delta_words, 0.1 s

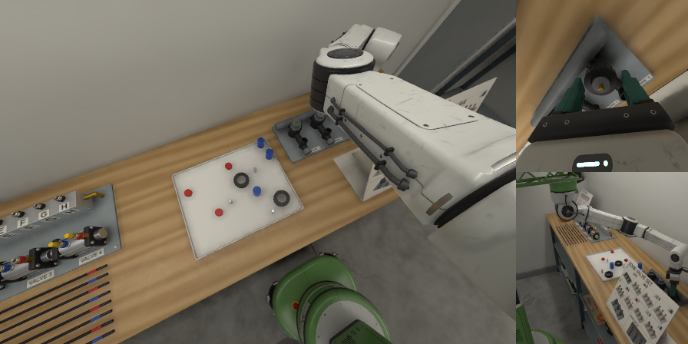R 353 548 518, 0 100 0, 97 0 -24, 68. Base. Head -28 68. Camera 630, 0 93 37, 100 0 0

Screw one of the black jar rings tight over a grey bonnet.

R down 3 tipaway 0 E500499
